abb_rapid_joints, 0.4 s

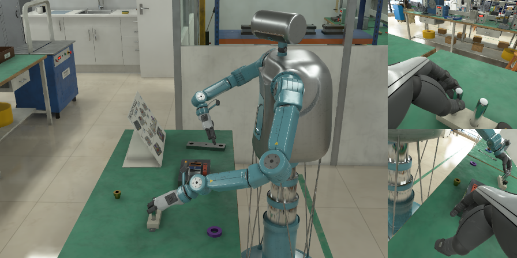R joints 46 56 -67 98 104 -69 -56, 323 -220 102, -34 -1 -94, 1 100 -1, 34, tips 15 13 124, 15 80 126, 6 43 74. L joints 15 50 -32 84 9 -21 109, 548 378 75, 52 -51 -69, -71 -71 -1, 12, tips 15 -32 125, 24 -58 126, 6 -59 126. Torso joints 379. Base. Camera 308 1810 983, 5 -93 -38, -100 -5 -1
T_ROB_R: MoveAbsJ [45.9,55.8,-66.6,97.7,104.1,-69.2,-56.1], vmax, fine, tool0;
T_ROB_R: g_MoveTo 34.2;
T_ROB_R: Set_thumb [15.1,12.7,124.1];
T_ROB_R: Set_index [15.3,80.5,125.5];
T_ROB_R: Set_middle [6.2,43.4,73.9];
T_ROB_L: MoveAbsJ [15.2,49.6,-31.9,83.7,9.2,-21.4,108.7], vmax, fine, tool0;
T_ROB_L: g_MoveTo 11.5;
T_ROB_L: Set_thumb [15.2,-31.9,125.2];
T_ROB_L: Set_index [24.1,-58.1,126.0];
T_ROB_L: Set_middle [6.5,-58.8,126.1];
Set_torso [378.9];
Set_base [0.0,0.0,0.0];

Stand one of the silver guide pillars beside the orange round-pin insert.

T_ROB_R: g_MoveTo 34.6;
T_ROB_R: Set_thumb [15.1,12.8,124.1];
T_ROB_R: Set_index [15.3,81.2,125.5];
T_ROB_R: Set_middle [6.2,43.6,73.8];
T_ROB_L: MoveAbsJ [15.2,50.0,-31.9,84.2,9.4,-21.7,108.8], vmax, fine, tool0;
T_ROB_L: g_MoveTo 0.0;
T_ROB_L: Set_thumb [17.3,-51.4,117.7];
T_ROB_L: Set_index [21.7,-49.6,122.1];
T_ROB_L: Set_middle [5.5,-48.7,121.1];
Set_base [0.1,0.0,0.0];
